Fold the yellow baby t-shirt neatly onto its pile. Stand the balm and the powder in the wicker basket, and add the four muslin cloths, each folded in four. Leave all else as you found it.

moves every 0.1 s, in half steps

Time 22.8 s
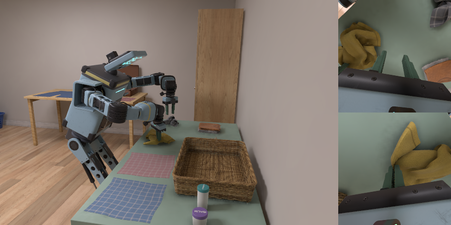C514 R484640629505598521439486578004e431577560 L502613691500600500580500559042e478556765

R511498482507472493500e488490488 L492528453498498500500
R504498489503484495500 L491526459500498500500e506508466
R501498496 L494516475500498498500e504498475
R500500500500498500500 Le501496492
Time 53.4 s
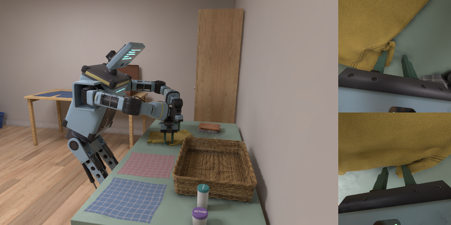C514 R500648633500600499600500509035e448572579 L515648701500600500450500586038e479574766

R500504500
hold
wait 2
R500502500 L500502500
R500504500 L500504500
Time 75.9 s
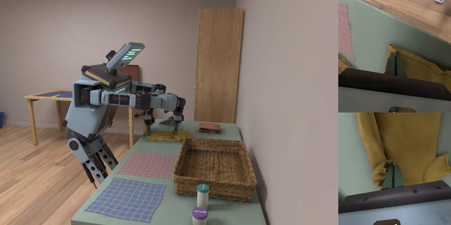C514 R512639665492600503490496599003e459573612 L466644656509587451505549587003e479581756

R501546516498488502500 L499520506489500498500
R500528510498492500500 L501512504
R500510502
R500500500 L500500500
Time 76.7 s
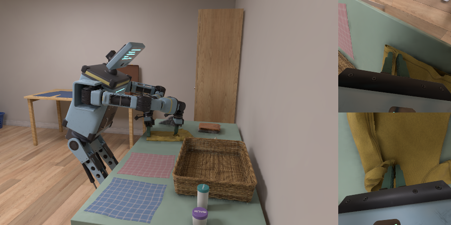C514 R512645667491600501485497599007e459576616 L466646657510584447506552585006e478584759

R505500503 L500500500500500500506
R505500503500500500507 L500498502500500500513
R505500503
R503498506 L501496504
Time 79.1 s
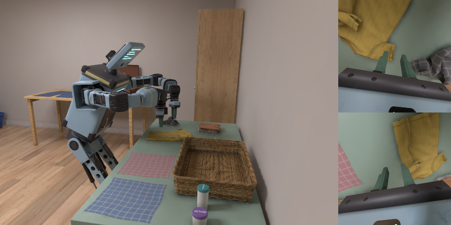C514 R486615632505597524508476597032e432563560 L512624709499599488462511592032e473560781

R455500485504502501500 L548508522
R483500495 L517504507
hold
hold
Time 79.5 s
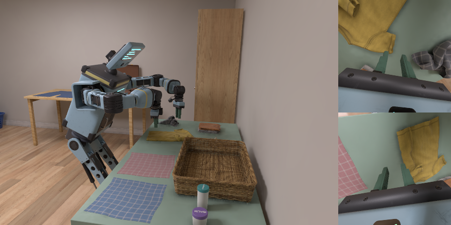C514 R480615630505596526509474596032e427563556 L518626712498600491459507591032e475561778

R494502534496498501500e523492518
R485504567494498501500e543486537 Le502490498
R480506585492496499500
R482508582492496499500
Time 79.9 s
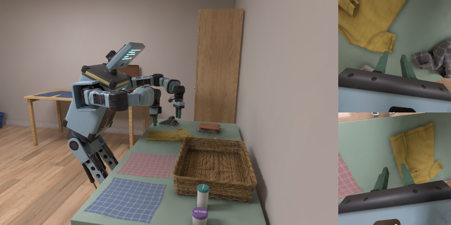C514 R477616641504597522508477597032e435561562 L518625712498600491459508591032e475560778

R481512578494496501500
R483514578494496501500
R483516578494496501500
R485518578494496499500e547496571
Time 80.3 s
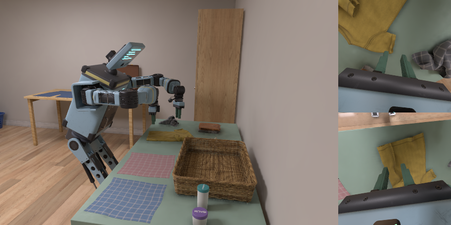C514 R473619658503598518505482598032e446561576 L518626712498600491459507591032e475560778

R485520576494496499500e543496574
R487522575494496499500e540500576 L500500500502498500500
R487526579492498501500 L504508497504496499500
R486534584488498502500 L505520493506494499500
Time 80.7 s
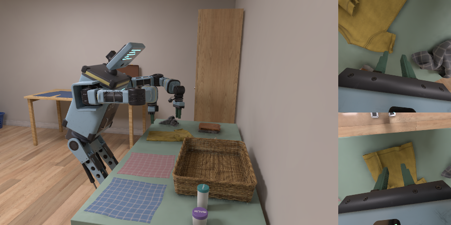C514 R470624675502599512503488599032e454561593 L518626712499600492458506590032e475560777

R487544588488498502500 L509534490508494499500
R488550583488500502500 L510542488508494497500
R491550564488500502500 L509548490508494497500
R493548544490500502500 L507548493508494497500
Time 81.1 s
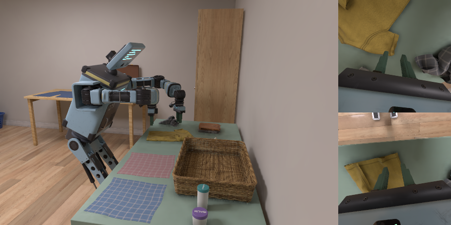C514 R467634692500600502502498600032e460566614 L520635710500600498454502589032e477564772

R495546521494500501500 L503544495
R497544507 L502542498502500500500
R500540500 L500538500
R500534500 L500534500
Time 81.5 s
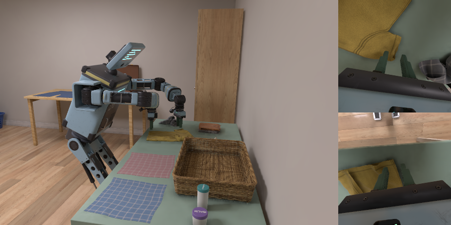C514 R466644695499600500502500600032e460571620 L521644709501600501453500588032e478568769

R500526500 L500526500
R500518500 L500520500
R500512500 L500512500
R500508500 L500508500
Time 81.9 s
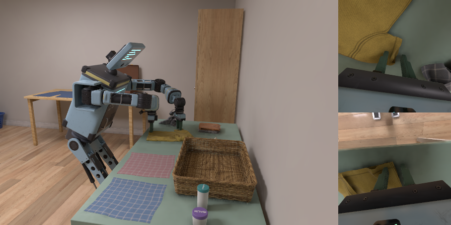C514 R466648695500600500502500600032e460574620 L521648709501600501453500588032e478571769

L500504500e500496498
L500502500e500494498
hold
hold
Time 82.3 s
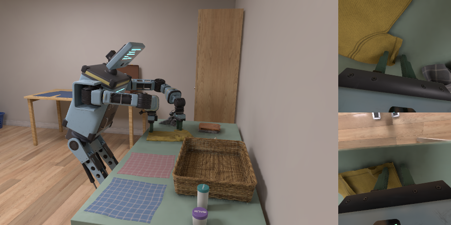C514 R466648695500600500502500600032e460574620 L521649709501600500453500588032e478570768

R500500500
hold
R500502500 L500502500
R500504500 L500506500
R500506500 L500508500
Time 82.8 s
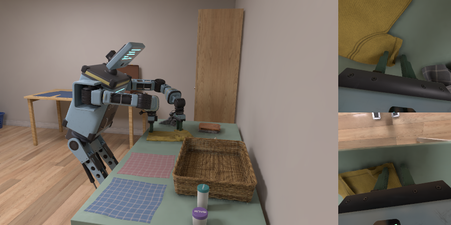C514 R466649695500600500502500600032e460574620 L521649709501600500453500588032e478571768

R500506500 L500508500
R500506500
R500508500500500500490 L500508500500500500490
hold
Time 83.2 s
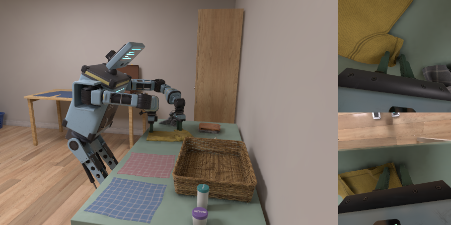C514 R466649695500600499502501600023e460575620 L521649709502600500453501588023e478571768

R500506500
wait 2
R500504500
R500504502500500500489 L499508504502500502490
hold
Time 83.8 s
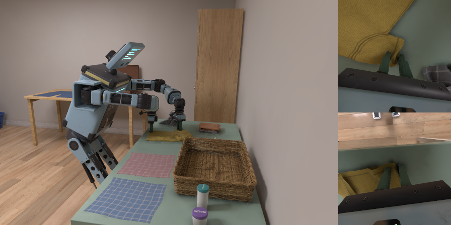C514 R466649695500600499502501600016e460574621 L521649709502600500453501588017e478571768

L499506504
R500504500502500500497 L498506502500500502497
R500506500 L498508502
hold
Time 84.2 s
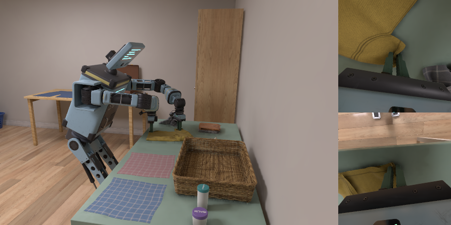C514 R466649695500600500502500600009e460574620 L521649709501600500453501588010e478571768

R500504500500500502495 L498508502502500502495
L498508502502500502495
R500506500
hold
hold
hold
hold
hold
hold
hold
hold
hold
L498506502
L498508502
hold
hold
hold
hold
hold
hold
R500508500
hold
R500506500
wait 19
L498510502
hold
L498508502
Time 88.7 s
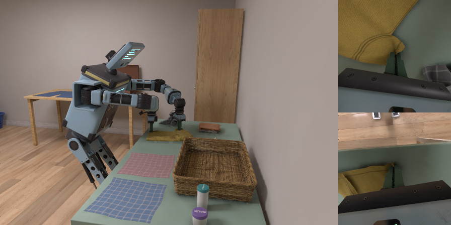C514 R466649695500600500502500600003e460575620 L521649709501600500453500588004e478571768

hold
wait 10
R502494498 L499486494494504501500
R501482494 L500462488488508502500
R500474490 L501448482484512503500
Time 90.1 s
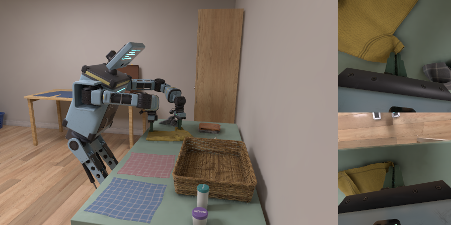C514 R466647694500600500502500600003e460574619 L521644707500600494456505590004e478570770

R498476488 L498450478485512505500
R500480488500500498500 L500458474485510505500
R500482488502500498500 L501462471486512502500
R502484486506500499500 L501468469492516501500
